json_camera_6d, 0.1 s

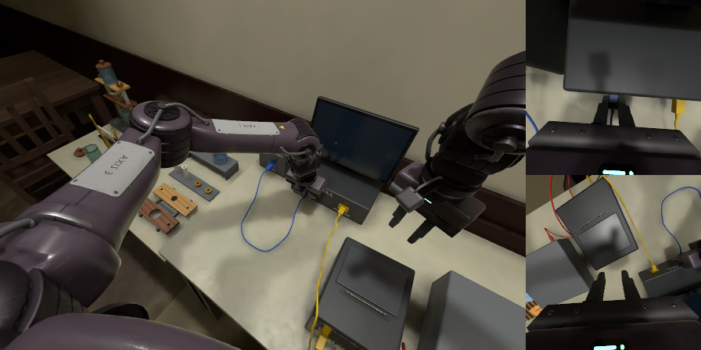R 265 100 441, 0 68 73, -56 -61 57, 29. L 143 58 770, 20 45 87, 81 43 -40, 16. Base. Camera 653, 0 -68 -73
{"right": {"position": [0.265, 0.100, 0.441], "rotation": [-0.831, 0.406, -0.380, -0.556, -0.609, 0.566], "gripper": 0.029}, "left": {"position": [0.143, 0.058, 0.770], "rotation": [0.557, -0.784, 0.275, 0.807, 0.432, -0.403], "gripper": 0.016}, "base": [0.000, 0.000, 0.000]}

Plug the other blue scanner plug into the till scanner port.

{"right": {"position": [0.266, 0.100, 0.442], "rotation": [-0.831, 0.405, -0.381, -0.556, -0.609, 0.566], "gripper": 0.029}, "left": {"position": [0.152, 0.048, 0.779], "rotation": [0.550, -0.795, 0.256, 0.808, 0.429, -0.404], "gripper": 0.000}, "base": [0.000, 0.000, 0.000]}
